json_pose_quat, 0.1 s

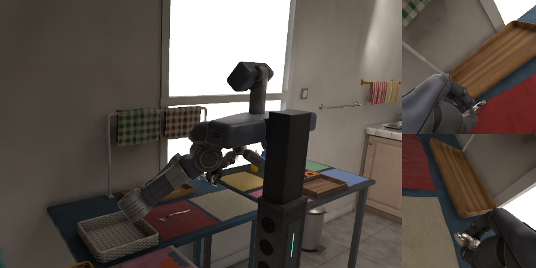R 448 -210 71, 8 3 -100, 78 62 8, 1, tips 16 40 123, 23 54 125, 6 57 124, -10 43 56, -22 42 50. L 431 139 101, 14 -1 -99, -99 7 -14, 0, tips 15 -38 123, 24 -53 125, 6 -54 124, -10 -43 56, -22 -42 51. Base. Camera -714 974 706, 72 -66 -22, -67 -74 4
{"right": {"position": [0.448, -0.210, 0.071], "rotation": [0.030, 0.436, 0.899, 0.030], "gripper": 0.001, "thumb": [0.016, 0.040, 0.123], "index": [0.023, 0.054, 0.125], "middle": [0.006, 0.057, 0.124], "ring": [-0.010, 0.043, 0.056], "little": [-0.022, 0.042, 0.050]}, "left": {"position": [0.431, 0.139, 0.101], "rotation": [0.045, -0.681, 0.729, -0.051], "gripper": 0.000, "thumb": [0.015, -0.038, 0.123], "index": [0.024, -0.053, 0.125], "middle": [0.006, -0.054, 0.124], "ring": [-0.010, -0.043, 0.056], "little": [-0.022, -0.042, 0.051]}, "base": [0.000, 0.000, 0.000]}

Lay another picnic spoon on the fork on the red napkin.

{"right": {"position": [0.430, -0.209, 0.070], "rotation": [0.033, 0.505, 0.862, 0.033], "gripper": 0.000, "thumb": [0.018, 0.047, 0.121], "index": [0.023, 0.050, 0.123], "middle": [0.006, 0.055, 0.123], "little": [-0.021, 0.042, 0.051]}, "left": {"position": [0.409, 0.110, 0.100], "rotation": [0.051, -0.682, 0.727, -0.061], "thumb": [0.016, -0.045, 0.121], "index": [0.023, -0.050, 0.123], "middle": [0.006, -0.051, 0.123], "ring": [-0.010, -0.042, 0.056], "little": [-0.021, -0.041, 0.051]}}
